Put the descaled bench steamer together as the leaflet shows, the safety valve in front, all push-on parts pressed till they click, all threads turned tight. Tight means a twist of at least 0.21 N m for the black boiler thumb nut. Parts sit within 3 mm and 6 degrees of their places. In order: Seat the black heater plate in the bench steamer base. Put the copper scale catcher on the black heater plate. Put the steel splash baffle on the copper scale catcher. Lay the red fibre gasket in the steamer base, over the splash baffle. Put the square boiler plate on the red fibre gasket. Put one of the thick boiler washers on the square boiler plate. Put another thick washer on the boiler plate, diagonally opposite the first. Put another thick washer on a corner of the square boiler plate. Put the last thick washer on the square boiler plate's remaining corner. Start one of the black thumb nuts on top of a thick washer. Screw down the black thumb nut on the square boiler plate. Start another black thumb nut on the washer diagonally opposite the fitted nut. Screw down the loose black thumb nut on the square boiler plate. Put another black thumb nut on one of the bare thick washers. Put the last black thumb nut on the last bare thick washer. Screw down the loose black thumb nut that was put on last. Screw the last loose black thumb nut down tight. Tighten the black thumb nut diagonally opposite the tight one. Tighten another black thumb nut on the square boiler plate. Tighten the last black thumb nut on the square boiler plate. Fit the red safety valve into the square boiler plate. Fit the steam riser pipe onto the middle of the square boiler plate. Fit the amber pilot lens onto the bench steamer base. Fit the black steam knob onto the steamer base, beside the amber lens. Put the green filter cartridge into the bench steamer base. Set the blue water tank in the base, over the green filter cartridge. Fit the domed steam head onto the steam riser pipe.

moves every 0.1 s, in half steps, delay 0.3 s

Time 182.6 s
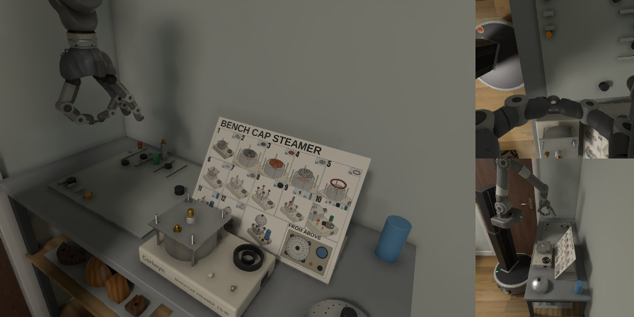C527 R424566417500600501567499574010t500481658i530601674m500514660r470601674e396436342

R596502417497524500500
R596508417498524499500
R596516417498524499500
R593524417498524499500
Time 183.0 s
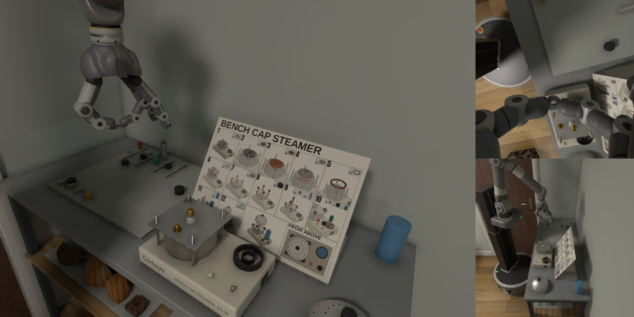C527 R444563399499600501579500561010t500481658i530601674m500514660r470601674e395435337

R592534421497522497500
R590542424497522497500
R584552427498522499500
R577564432498520499500
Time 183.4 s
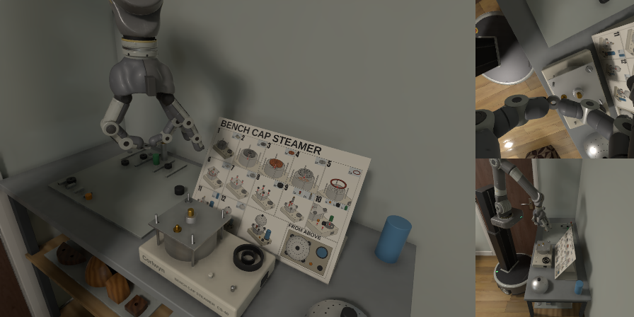C527 R465567381499600501589501546010t500481658i530601674m500514660r470601674e404436337

R561576447500514497500e581528501
R541584464500510497500
R521578481500506497500
R507570495
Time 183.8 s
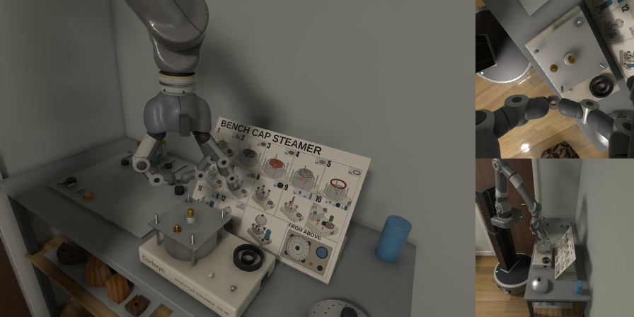C527 R483579365498600500595502531010t500481658i530601674m500514660r470601674e421442338

R499554502
R499538502
R499520502
hold
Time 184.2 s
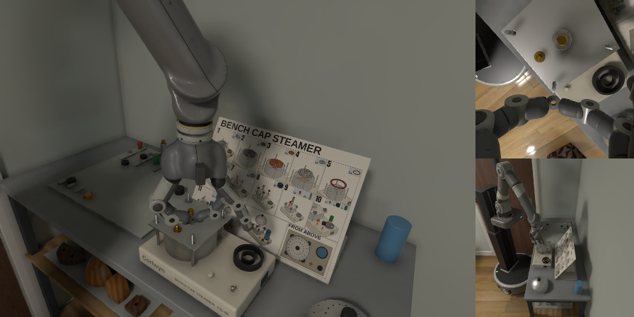C527 R487596361499600500596501528010t500481658i530601674m500514660r470601674e433448340

R500500500
hold
hold
R502502501
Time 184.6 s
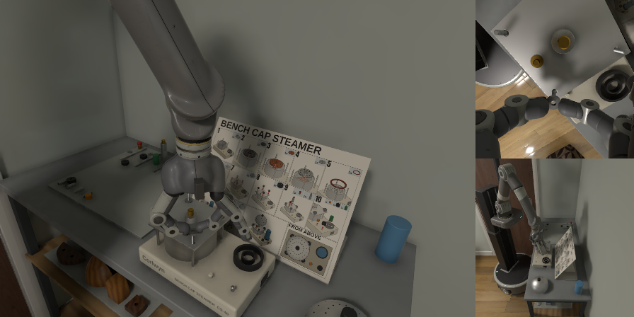C527 R486600362499600500596501528010t500481658i530601674m500514660r470601674e435449341

R502506501
R502510501
R500514500
R500516500
R500516500
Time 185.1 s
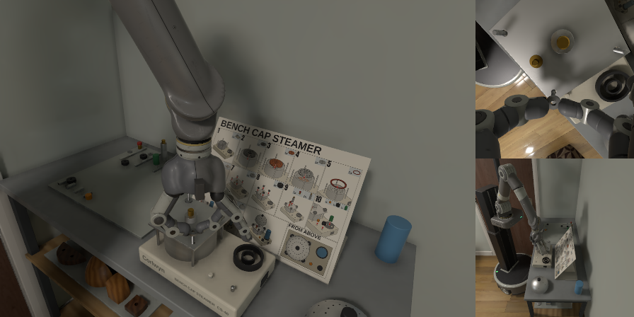C527 R487600362500600500596500528010t500481658i530601674m500514660r470601674e436449341

R500516500
R500516500
R500512500
R500506500
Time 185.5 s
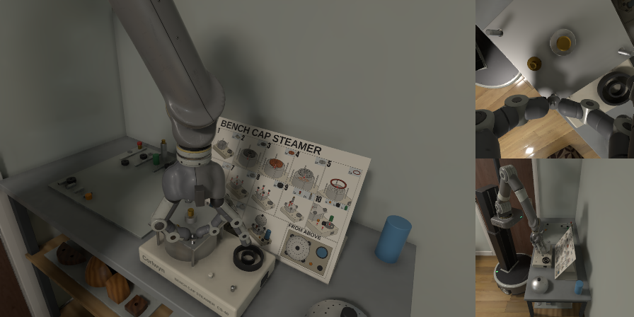C527 R487604362499600500596500528010t500481658i530601674m500514660r470601674e439451342

R500502500t500503499m500494497r500499500
hold
hold
Rt500502499m500497498
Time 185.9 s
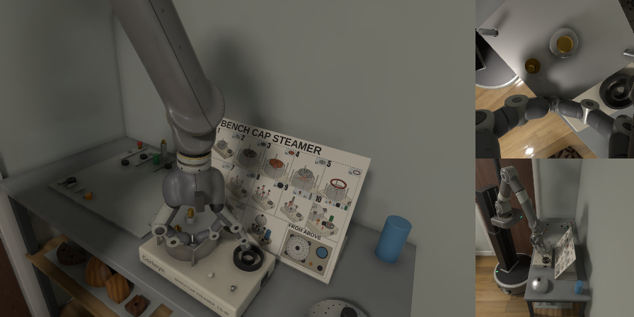C527 R487606362500600500596500528010t500481658i530601674m500514660r470601674e440452342

Rt500500499m500501500
Rt500499500m500502500
Rt500497500m500503500
Rt500493500i500506497m500508500r500506497
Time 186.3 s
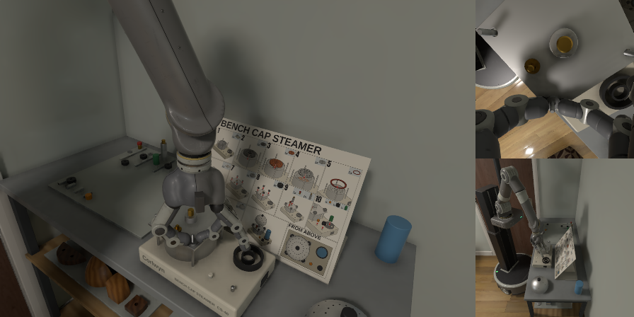C527 R487606362500600500596500528010t500481658i530601674m500514660r470600674e440452342

Rt500486501i500514491m500515500r500515491
Rt500483505i500517488m500522507r500518488
Rt500481514i500515489m500523517r500514490
Rt500484515i500511492m500517515r500510492
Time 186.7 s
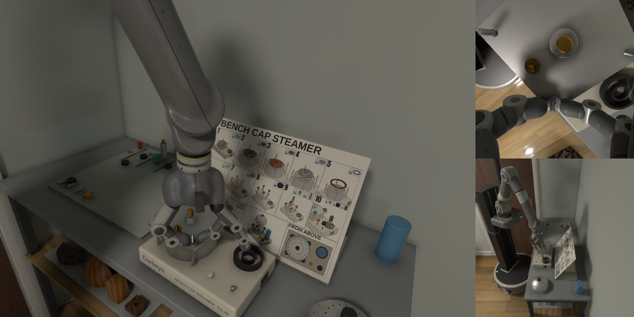C527 R487606362500600500596500528020t500476658i530604672m500520660r470603672e440452342

Rt500489511i500506495m500518514r500507495
Rm500521511
Ri500503497m500525509r500502498
Rt500499500m500529508
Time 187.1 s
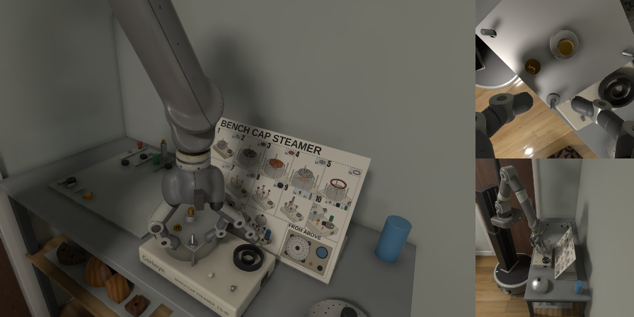C527 R487604362501600501596499528053t500455672i530623659m500531670r470621660e439451342

Rt500501499m500532507
Rm500501499
Rt500501499m500490497
Rm500489497
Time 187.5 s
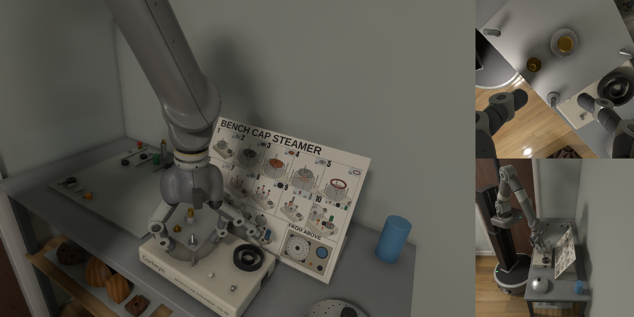C527 R487605362501600501596499528075t500451675i530622660m500549679r470624658e439452342

Rm500494498
hold
hold
hold
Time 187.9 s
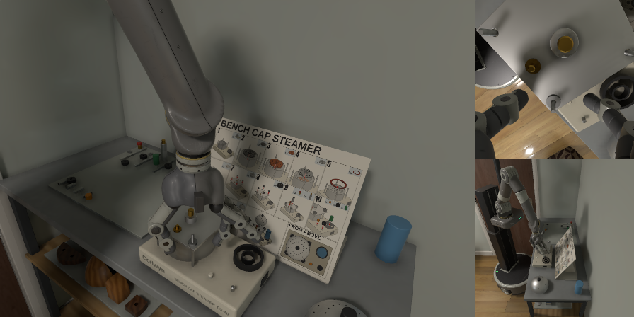C527 R487606362500600500596500528072t500452674i530622660m500547677r470624657e440452342

hold
hold
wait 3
R500490500
R500476500
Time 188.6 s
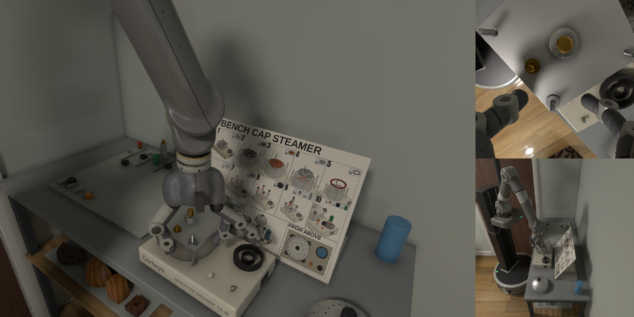C527 R487606362500600500596500528071t500452674i530622659m500546677r470624657e440452342

R497462503500498500500
R492450509500492500500
R486448522500482500500
R476456537502472501500
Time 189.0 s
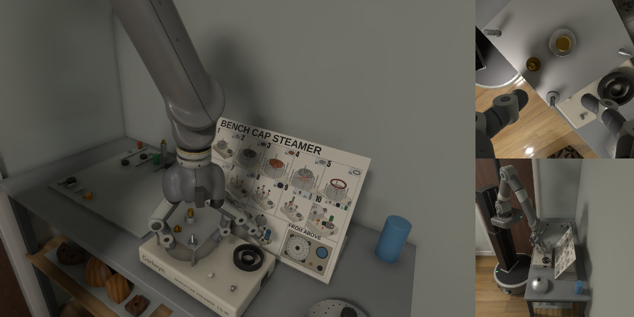C527 R487601362500600500596500529071t500452674i530622659m500546677r470624657e436450341

R467468551503460503500
R461478564503450503500
R454484574503444503500
R449490583503438503500
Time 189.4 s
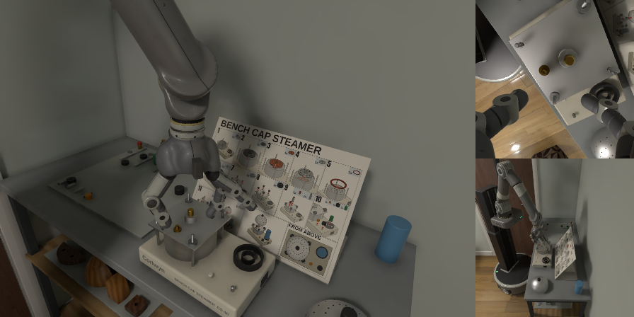C527 R483592368500600501590500544071t500452674i530622659m500546677r470624657e429446340

R447496586505434504500
R447500586505432504500
R447504586503432505500
R445508588502434504500
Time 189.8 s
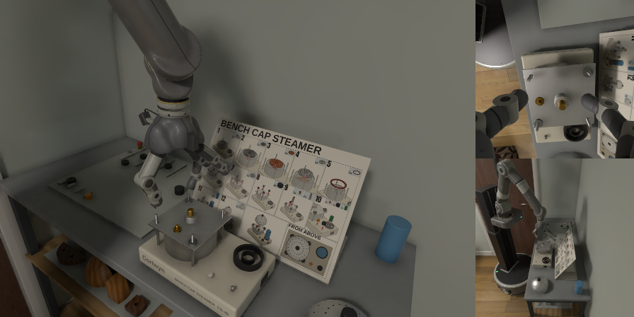C527 R472589385497600502561500579071t500452674i530622659m500546677r470624657e426444342

R447510589502434504500
R445512588502432504500
R445512588503434505500
R445514588500434506500
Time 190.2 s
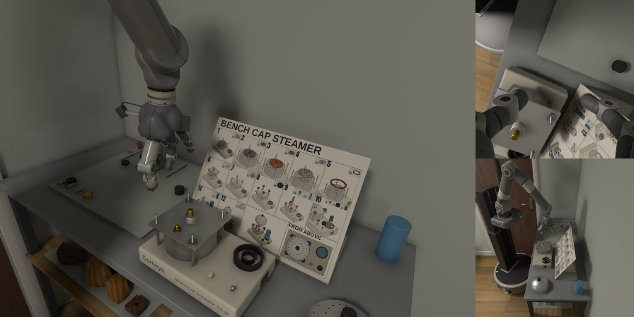C527 R459591407493600501507500600071t500452674i530622659m500546677r470624657e430448350

R447516589500434506500
R447518589499434504500
R445520588500434503500
R444520586500434503500
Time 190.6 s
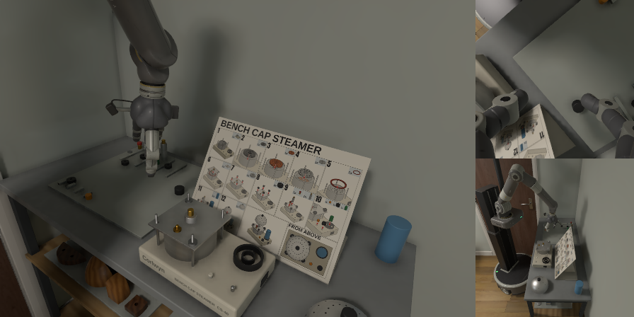C527 R447594426489599496457499590071t500452674i530622659m500546677r470624657e436455361

R444520586499434504500
R445522588497434503500
R445524588499434502500
R445524588499434502500
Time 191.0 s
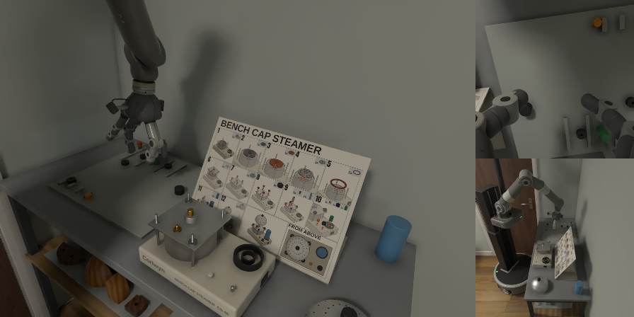C527 R435598445490599489418498557071t500452674i530622659m500546677r470624657e438466377

R444524586497434500500
R444526586497434500500
R444528586497434500500
R445530585498434499500
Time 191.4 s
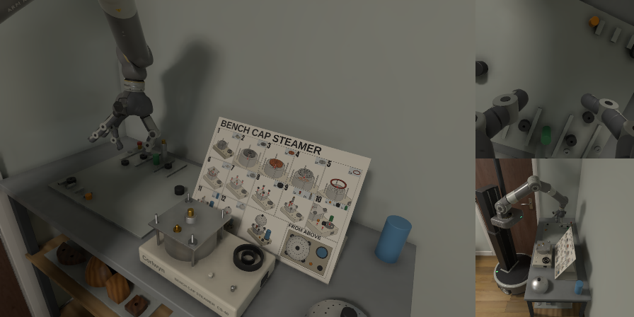C527 R423603465495598482400497509071t500452674i530622659m500546677r470624657e434480395

R446530583498434499500
R448530582498436499500
R450530576500442497500
R455530567500448497500
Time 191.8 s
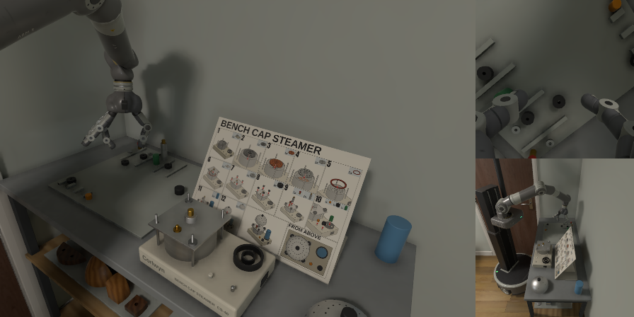C527 R411610484505598479409496459071t500452674i530622659m500546677r470624657e422496411

R464528556500456497500
R472526547500464497500
R477524536501472498500
R483524525501480498500
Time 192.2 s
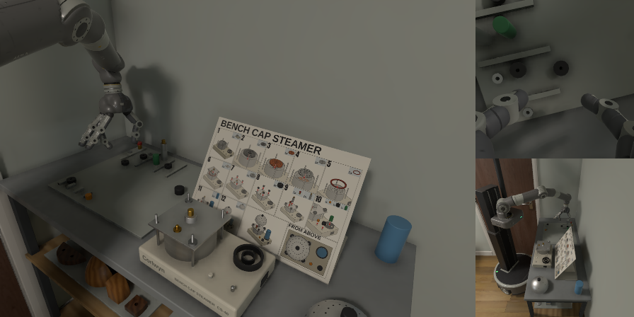C527 R402616498513597481432495427071t500452674i530622659m500546677r470624657e406512421

R493518515501488498500
hold
hold
hold
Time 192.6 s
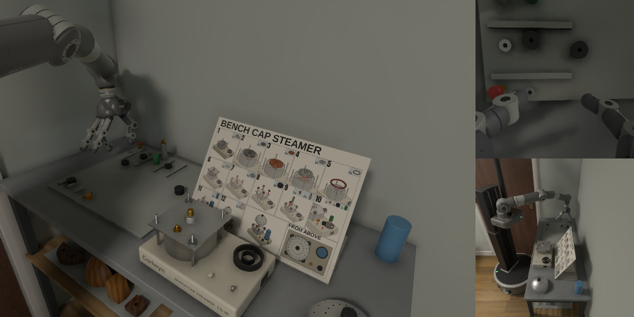C527 R398621504517597483445495417071t500452674i530622659m500546677r470624657e399522424

hold
R497514500
R496528502
R496528502
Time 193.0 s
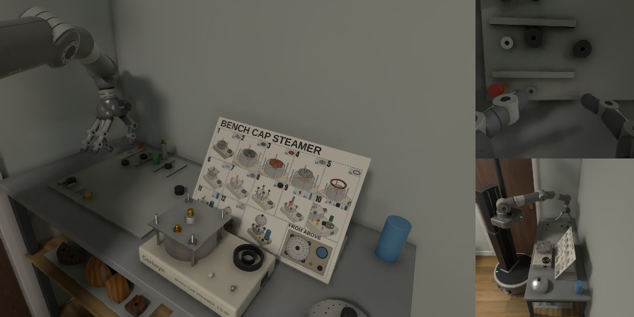C527 R398621505518597483445496416071t500452674i530622659m500546677r470624657e399521424

R500518500
R501510498
R501508498
R500506500
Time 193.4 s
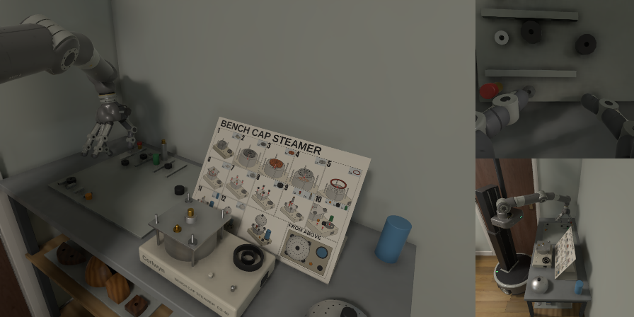C527 R397627505518597483445495416071t500452674i530622659m500546677r470624657e397526424

hold
R498500496
R497500492
R496500486
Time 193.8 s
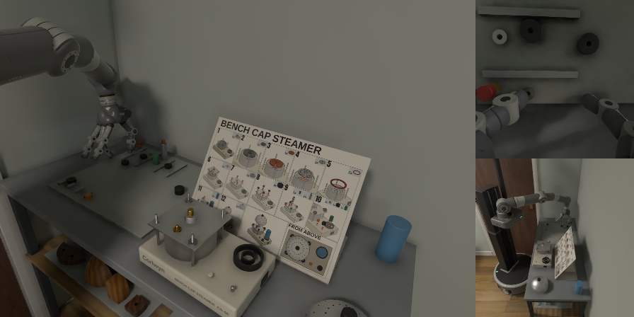C527 R398628505517597483445496417070t500452674i530622659m500546677r470624657e397526424

R494500482e521478494
R491500477500500500500
R490500475
R490498475
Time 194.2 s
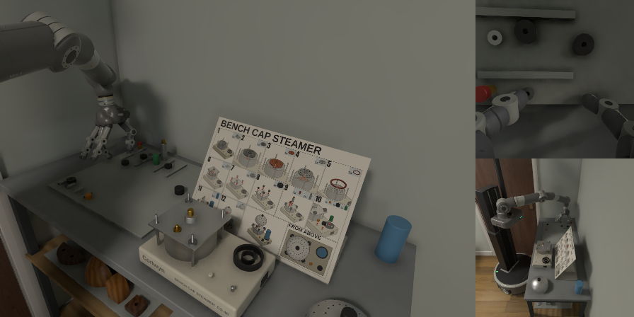C527 R397628502518597484445496416071t500452674i530622659m500546677r470624657e400522424

R491500474
R491500477
R493500478
R495500485
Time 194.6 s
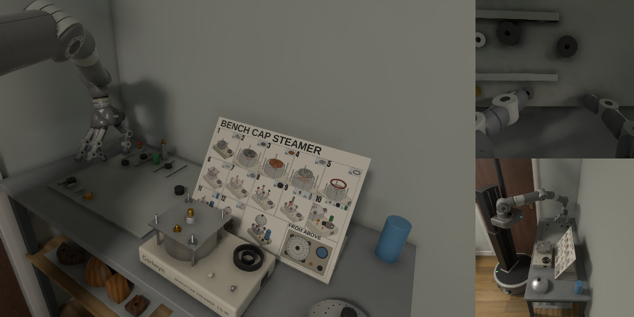C527 R394628497518597484445496416071t500452674i530622659m500546677r470624657e403516422

R496500489
R500500497t500501500
R502498501
R502494501t500501501
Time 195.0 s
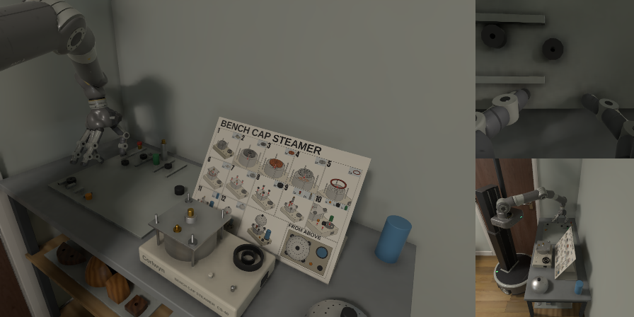C527 R393628493518597484445496416071t500452674i530622659m500546677r470624657e405513421

R502488501
R500482500
R500480500t500499500
R500486500
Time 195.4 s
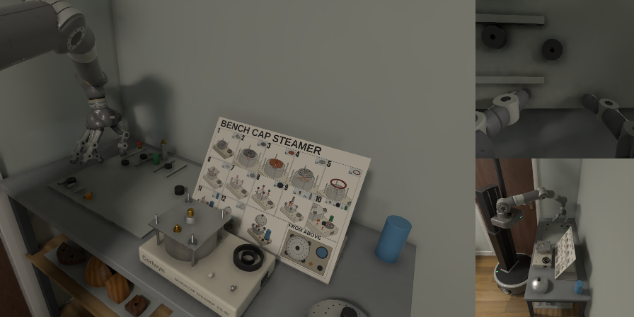C527 R393627494518597484445496416070t500453675i530622659m500546677r470624657e405513421

hold
hold
R502498501502500501500t500504495i500503497m500495494
R505496504505498504500t500509489m500488483
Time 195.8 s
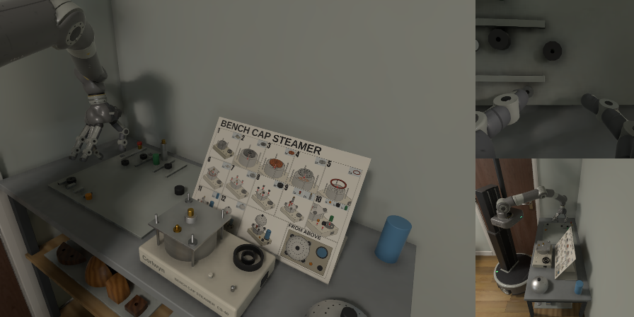C527 R393624494518597484445496417071t500452675i530622659m500546677r470624657e405511421

R508494507506498505500t500511484m500489485
R509494511505498507500t500510487i500503497m500490491
R511496512506498508500t500507492m500490497
R512498513508496509500t500504497m500494499
R512498513509496511500t500503500m500495500
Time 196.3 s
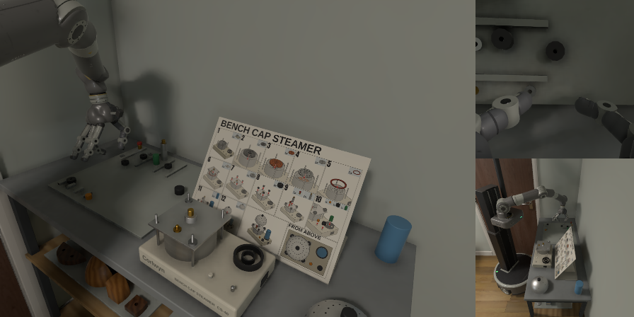C527 R394623495515598487446497416048t500462663i530621660m500533661r470624657e408509420

R512500513509496511500t500504502m500496500
R512500513508496509500t500506501
R511500512508496509500t500504500i500503497m500498499r500499501
R509500511506498508500t500508497i500500499m500490495r500496504
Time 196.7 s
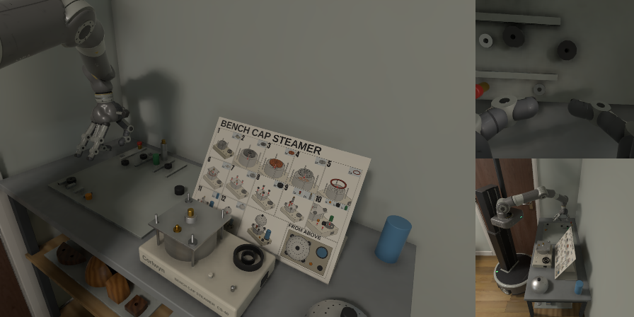C527 R397623498509599493448498414033t500469657i530621660m500525660r470624657e414509418

R511502509506498508500t500499500i500504496m500499500r500501500
R506502508t500504499i500503497m500492498r500497503
R505504504505498504500t500500502i500503497m500504503r500502498
Rm500504502r500501499
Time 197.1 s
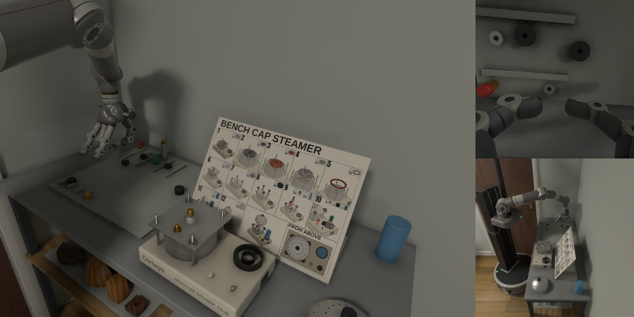C527 R399623501503600497450499413023t500474657i530619662m500521658r470623658e418509417

Ri500503497
Ri500505496
hold
R500502500i500506495
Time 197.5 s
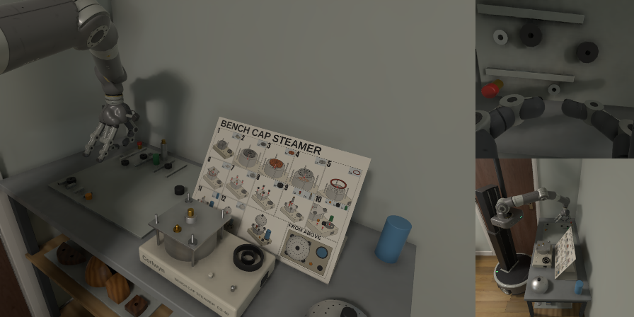C527 R400624502500600500452500412022t500476658i530616664m500521660r470624658e421509416

R502510501i500505496
R500518500i500504496
R500522500
R501522498i500502498
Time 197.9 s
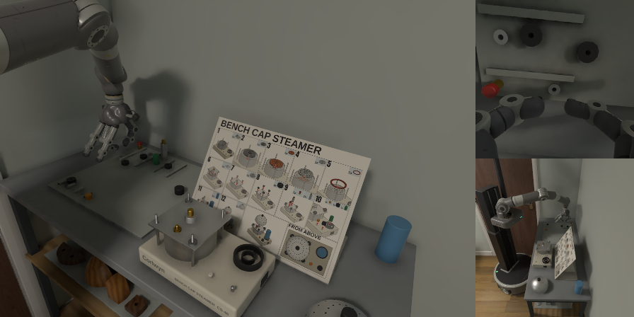C527 R400624502500600501452500412023t500475658i530621661m500522660r470624657e420510416

R501520498
R500518500
R500518500
R500518500
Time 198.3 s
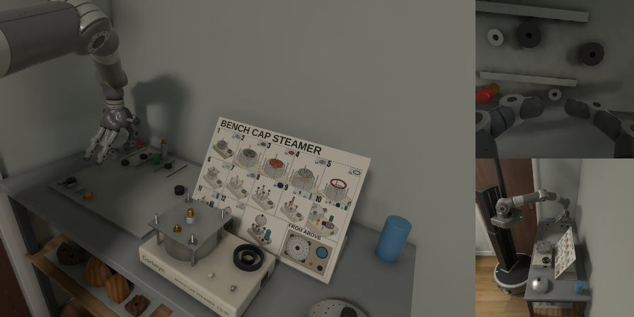C527 R400629502500600500452500412023t500475658i530624657m500522660r470624657e420513417

R500514500500500500500
R500508500
hold
hold
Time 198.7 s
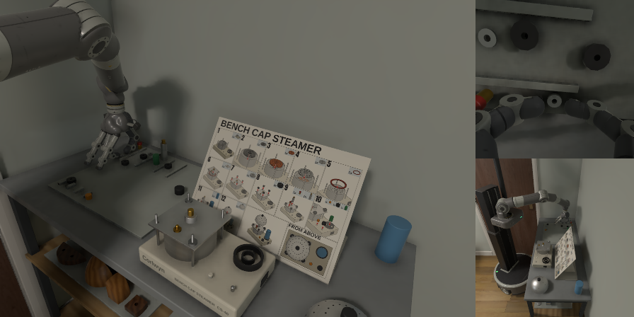C527 R400633502500600500452500412023t500475658i530624657m500522660r470624657e420516418

Rt500505500m500495500
hold
Rm500495500
Rt500504500m500495500
Rm500495500
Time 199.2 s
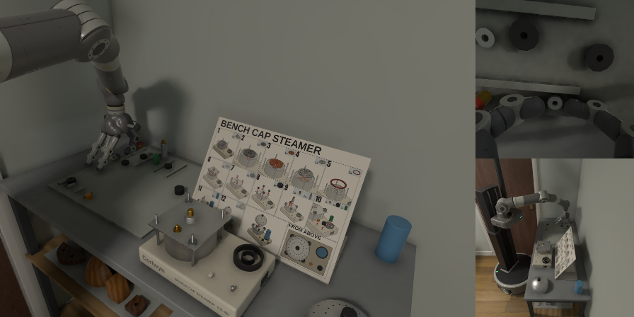C527 R400633502500600500452500412019t500477658i530624657m500520660r470624657e420516418

Rt500503500m500495500
Rt500499499m500499499
Rt500501498i500496504m500496497r500496503
R500500500t500502498i500493506r500493506
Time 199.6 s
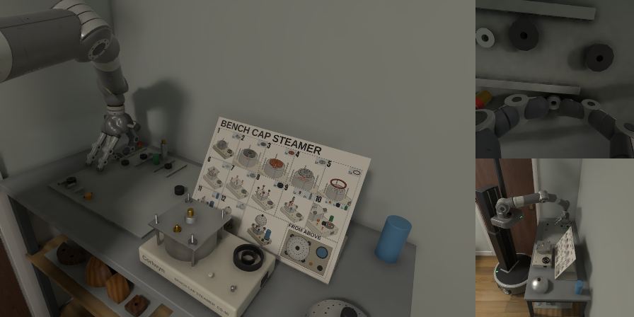C527 R400633502500600500452500412011t500481658i530624657m500515660r470624657e420516418

R500494500t500503499i500493506m500495498r500492506
R500486500i500492506m500496499r500492506
R501480498i500492506r500492506e508492497
R500478500i500492506r500492505
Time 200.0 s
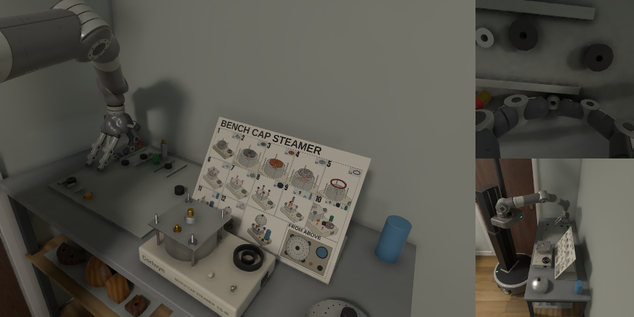C527 R400633502500600500452500412010t500480658i530619662m500514659r470618662e420516418

R502478501t500504498i500492505m500495498r500492505
R500482500r500492505
R498490499i500496502r500493504
R500496500i500495503r500494503
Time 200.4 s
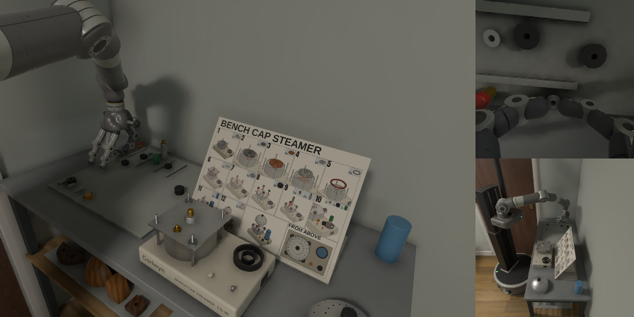C527 R400628502500600500452500412010t500481658i530610669m500514660r470608669e421513417

R500498500
Ri500495502
hold
hold
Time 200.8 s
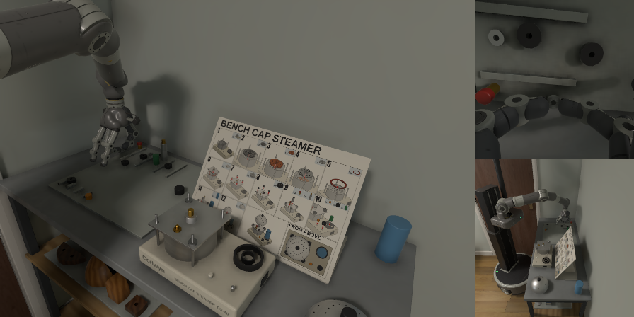C527 R400627502500600500452500412010t500481658i530603672m500514660r470601673e421512417

R505486494500502500500
R512474486500508500500
R524468473500516500500
R537472458499522502500
R548470444499530502500
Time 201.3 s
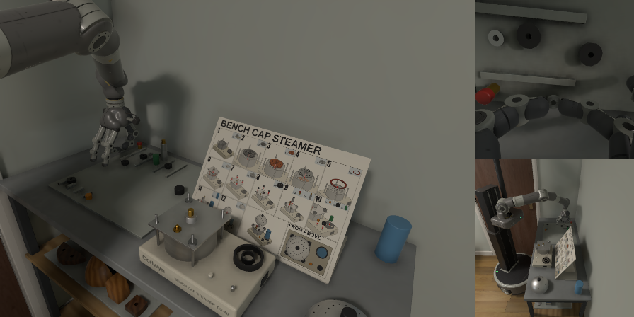C527 R400626501500600500451500413010t500481658i530600673m500514660r470600673e421511416

R558470433499538502500
R567468423500544500500
R573468415498546499500
R577470411497548500500e548440433
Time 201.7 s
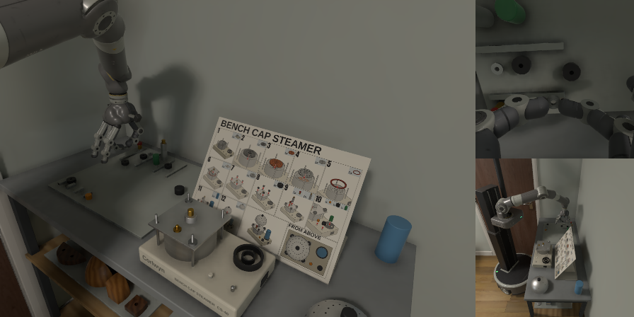C527 R409619491500600501434500425010t500481658i530600673m500514660r470600673e431497407

R579472409499550502500e546446429
R579474409499552502500
R577474408497552500500
R579474409497550500500
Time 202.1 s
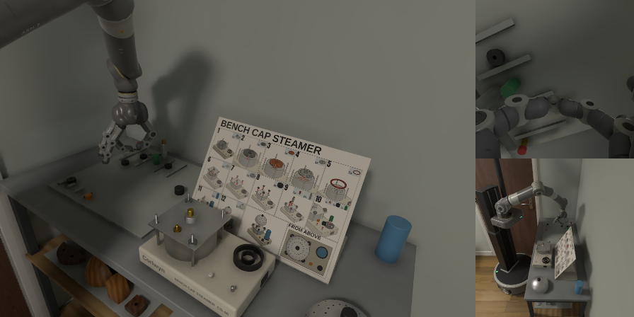C527 R425612472500600501412500453010t500481658i530600673m500514660r470600673e441483391

R580476408499550502500
R580476408499550502500
R580476408497550500500
R580478408497552500500
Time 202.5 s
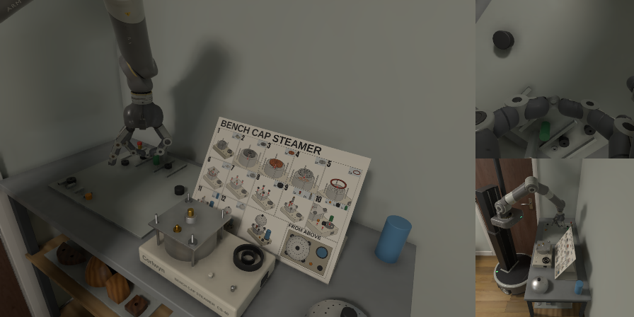C527 R442606452500600501400500491010t500481658i530600673m500514660r470600673e446471375

R579480409499552502500
R580482408499552502500
R580482408498550499500
R579482409498550499500
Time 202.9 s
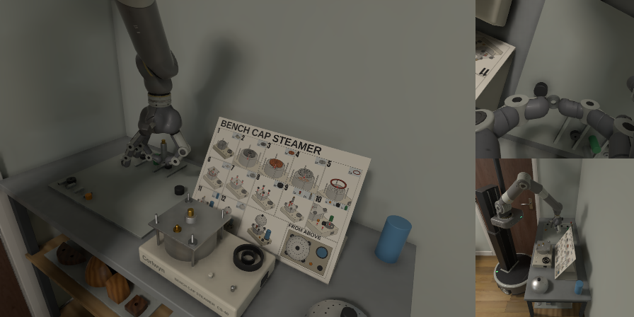C527 R460601432500600500405500530010t500481658i530600673m500514660r470600673e446463360

R580484408499552502500
R577488408499550502500
R576488412498548499500
R568492421498544499500
